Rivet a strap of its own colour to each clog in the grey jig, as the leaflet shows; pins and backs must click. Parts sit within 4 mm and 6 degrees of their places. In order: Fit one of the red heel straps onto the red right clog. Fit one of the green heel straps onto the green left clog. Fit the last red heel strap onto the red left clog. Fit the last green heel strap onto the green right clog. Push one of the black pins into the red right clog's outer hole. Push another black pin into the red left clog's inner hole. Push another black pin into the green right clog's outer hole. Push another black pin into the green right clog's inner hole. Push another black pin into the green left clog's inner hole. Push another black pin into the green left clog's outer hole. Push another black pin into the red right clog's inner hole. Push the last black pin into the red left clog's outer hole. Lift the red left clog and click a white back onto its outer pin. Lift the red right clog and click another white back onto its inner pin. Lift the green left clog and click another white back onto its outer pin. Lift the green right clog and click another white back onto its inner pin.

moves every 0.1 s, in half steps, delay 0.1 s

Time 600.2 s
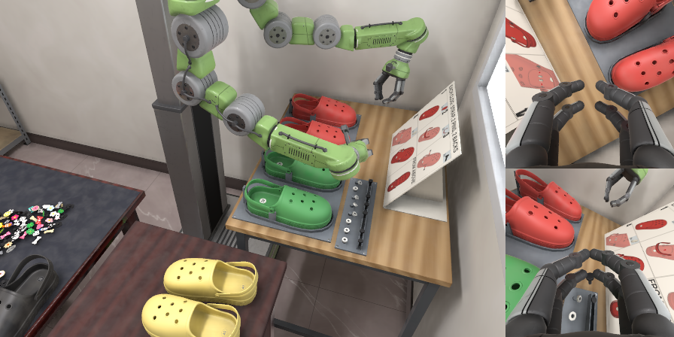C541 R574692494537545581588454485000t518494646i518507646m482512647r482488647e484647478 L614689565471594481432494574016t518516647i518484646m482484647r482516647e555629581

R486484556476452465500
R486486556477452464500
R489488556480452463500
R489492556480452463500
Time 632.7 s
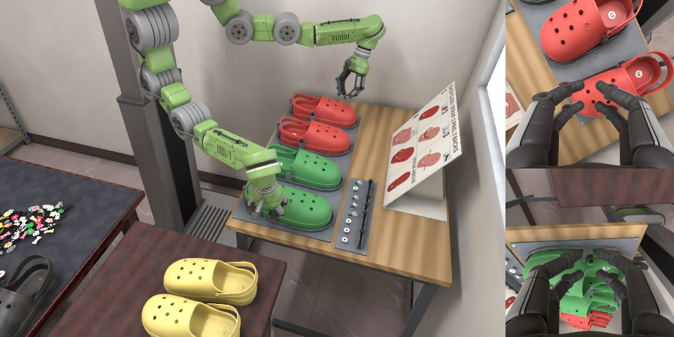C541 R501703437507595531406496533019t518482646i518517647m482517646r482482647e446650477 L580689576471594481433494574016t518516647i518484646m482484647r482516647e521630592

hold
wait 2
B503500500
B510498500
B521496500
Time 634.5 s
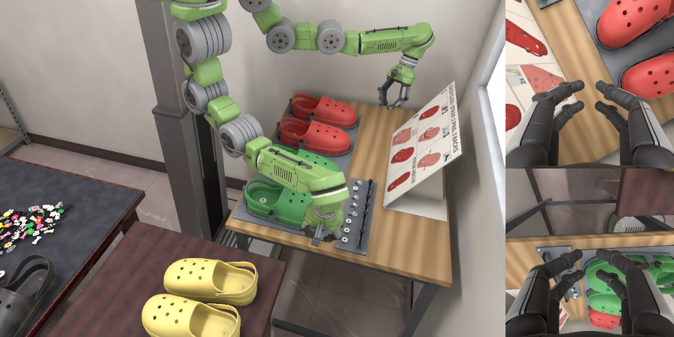C541 R536704417507595531406496533019t518482646i518517647m482517646r482482647e481650457 L616689555470594481433494574016t518516647i518484646m482484647r482516647e556630572

hold
hold
hold
hold
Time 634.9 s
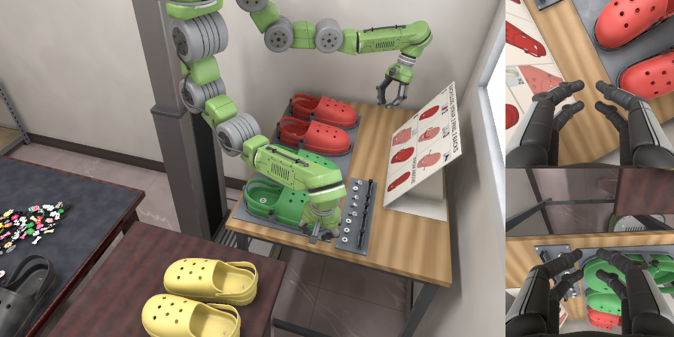C541 R535703418507595531406496533019t518482646i518517647m482517646r482482647e481650457 L615689556471594481433494574016t518516647i518484646m482484647r482516647e556630572

hold
hold
hold
R518500517503514502500t500498500i500503500m500503500r500498500 L497498501
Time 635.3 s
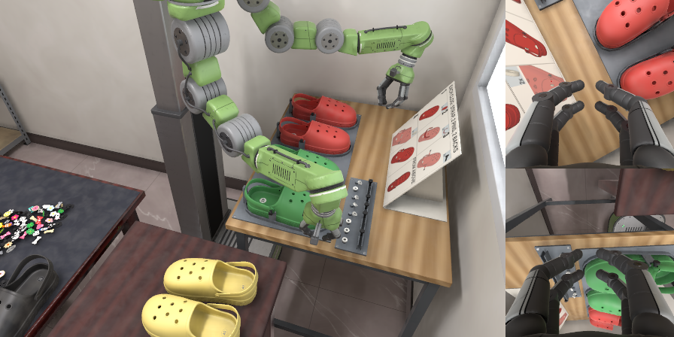C541 R536703417507595531406496533019t518482646i518517647m482517646r482482647e481650457 L615689556471594481433494574016t518516647i518484646m482484647r482516647e556630572

R538504534507532504500
R548504544511544504500
R547502546515552506500
R541500545520558509500
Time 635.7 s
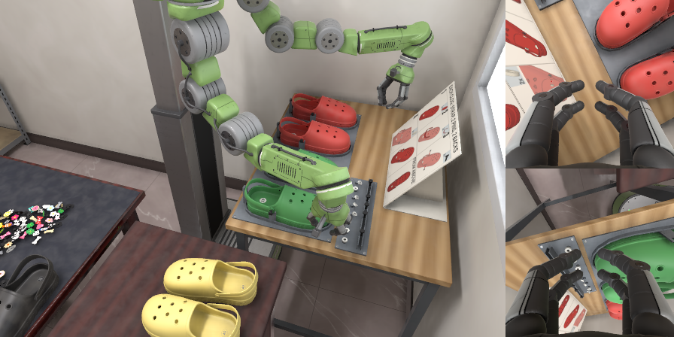C541 R544704425512593534417491555024t518480646i518520647m482520646r482480647e482650458 L615689556471594481433494574016t518516647i518484646m482484647r482516647e556629572

R534498538524560511500
R526496531526558515500
R520496525528558516500
R518496522528556519500
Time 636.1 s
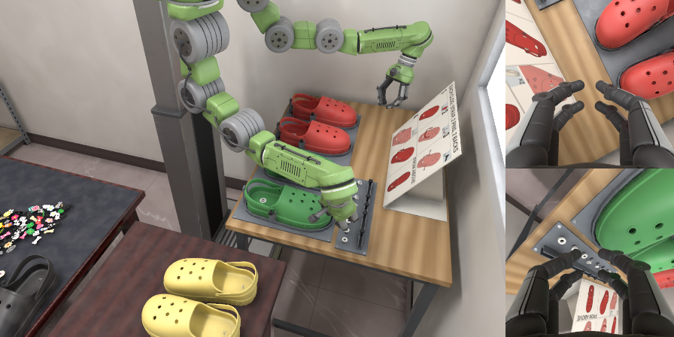C541 R551704433519588543449472581024t518480646i518520647m482520646r482480647e483648459 L615689556471594481433494574016t518516647i518484646m482484647r482516647e556629572

R515496518530554520500
R513496517530554520500
R513496514532554521500
R511498513533552523500
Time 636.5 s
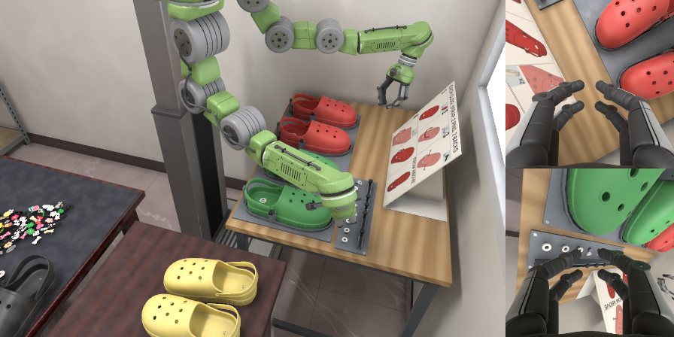C541 R555703437526581552490448585024t518480646i518520647m482520646r482480647e484645458 L615689556471594481433494574016t518516647i518484646m482484647r482516647e556629572

R512498511533550523500
R513498514534550524500
R514500512536550525500
R513500510535548527500
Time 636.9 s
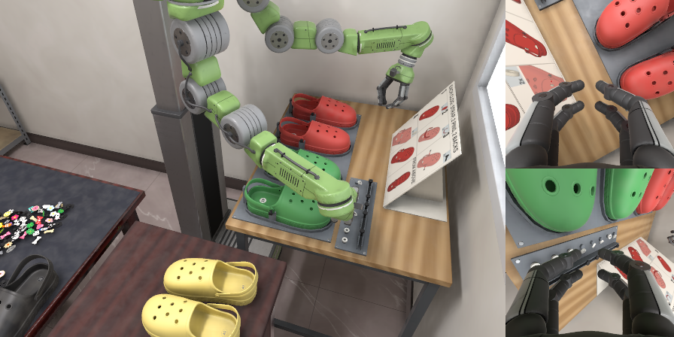C541 R558703440534572560531431565024t518480646i518520647m482520646r482480647e484643457 L615689556471594481433494574016t518516647i518484646m482484647r482516647e556630572

R513502510537546528500e506500490
R515502511540544527500e505508491
R515504511540544527500
R517502510540542527500
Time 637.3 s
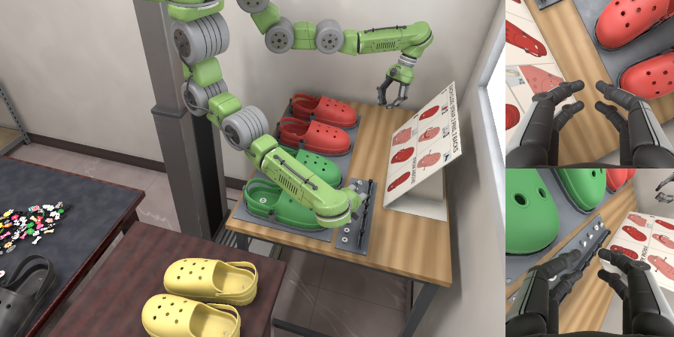C541 R562703442541562567563428529024t518480646i518520647m482520646r482480647e485643455 L615689556471594481433494574016t518516647i518484646m482484647r482516647e556630572

R516504512541542528500
R517506510542540531500
R519506511543538529500
R522506510543538529500
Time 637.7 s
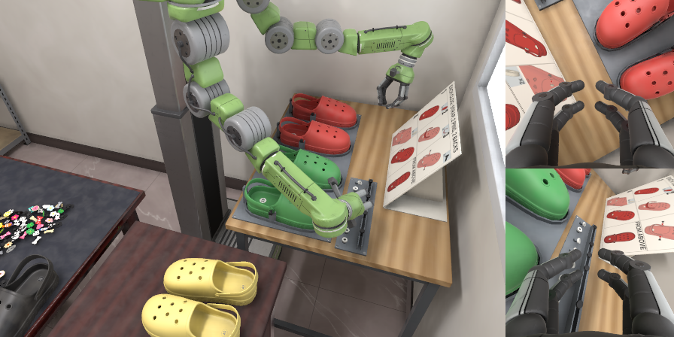C541 R566704444549551571580442486024t518480646i518520647m482520646r482480647e487642453 L615689556471594481433494574016t518516647i518484646m482484647r482516647e556630572

R522508510545538530500
R524508511546536529500
R524510511546534529500
R520510509541530526500
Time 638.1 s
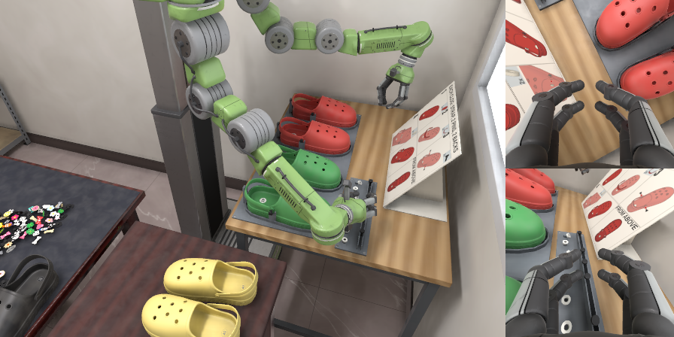C541 R572706446558539571581472449024t518480646i518520647m482520646r482480647e489642451 L615689556471594481433494574016t518516647i518484646m482484647r482516647e556630572

R517508507536524521500
R512504507526518515500
R507502504516512509500
R501500503507506504500
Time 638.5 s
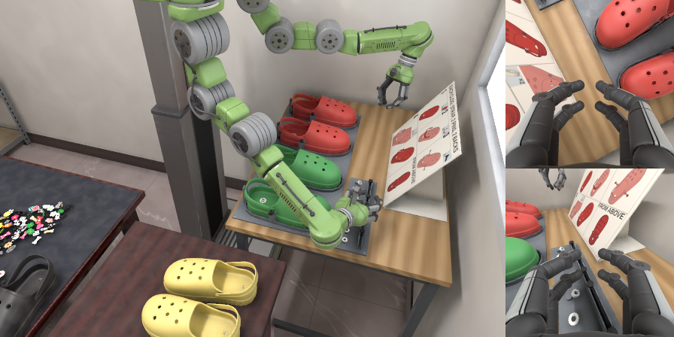C541 R576707448564532570574498433024t518480646i518520647m482520646r482480647e490645450 L615689556471594481433494574016t518516647i518484646m482484647r482516647e556630572

R499500502
hold
R499498502500500500500
hold
R497498501
R497500501
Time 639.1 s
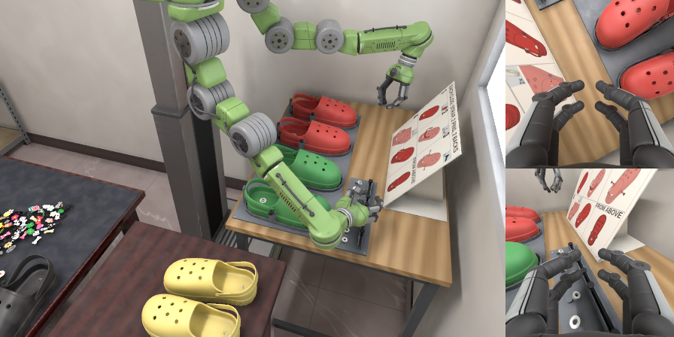C541 R576707448565531569573500432024t518480646i518520647m482520646r482480647e490646451 L615689556471594481433494574016t518516647i518484646m482484647r482516647e556630572

R497508501e501510498
R497516501
R498520499
R500522500
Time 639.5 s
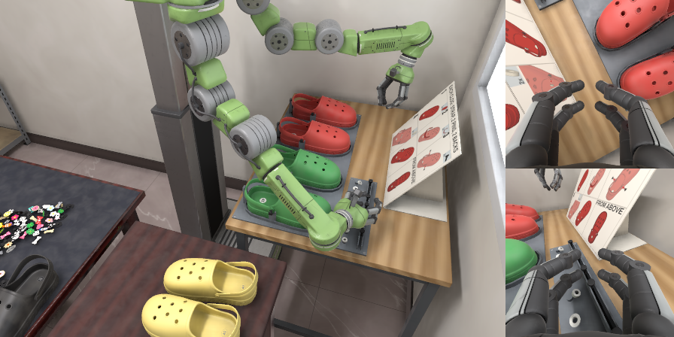C541 R576710448565531570573500432024t518480646i518520647m482520646r482480647e490647450 L615689556471594481433494574016t518516647i518484646m482484647r482516647e556630572

R499522502
R497518501
R497510501
R498506499
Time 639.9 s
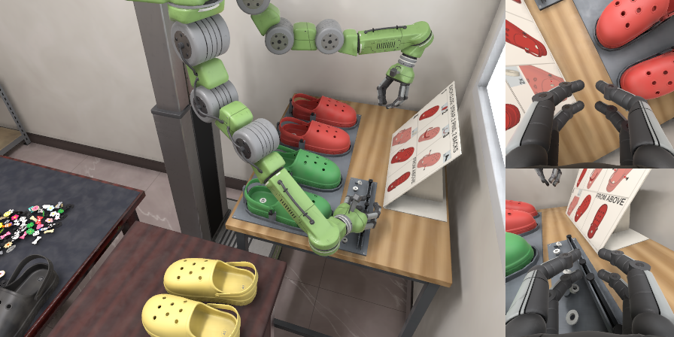C541 R576715448565531570573500432024t518480646i518520647m482520646r482480647e492649449 L615689556471594481433494574016t518516647i518484646m482484647r482516647e556630572

hold
hold
hold
Rt500504500i500494500m500495500r500506500
hold
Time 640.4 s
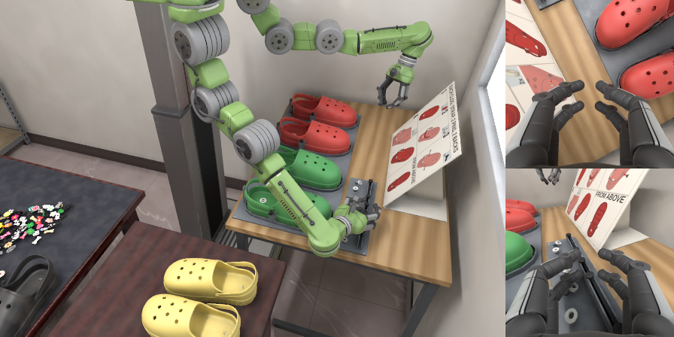C541 R576715448565531569573500432024t518480646i518520647m482520646r482480647e492649448 L615689556471594481433494574016t518516647i518484646m482484647r482516647e556630572

Rt500504500i500494500
Rt500504500i500494499m500495500r500506499
Rt500504500i500494499m500495500r500506499
Rt500504500i500494500r500501500
